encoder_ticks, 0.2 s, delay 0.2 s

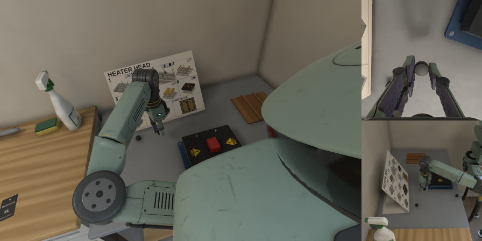R joints -84 108 75 109 69 98 -136, 625 195 931, 0 1 -100, -95 -31 -1, 24. Torso joints 579. Base. Camera 106 176 1459, 71 -10 -69, -25 -96 -11
1095,3272,2903,3285,2834,3161,496,24,579,0,0,2048

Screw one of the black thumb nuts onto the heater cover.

1111,3311,2837,3417,2744,3138,293,19,580,0,0,2048
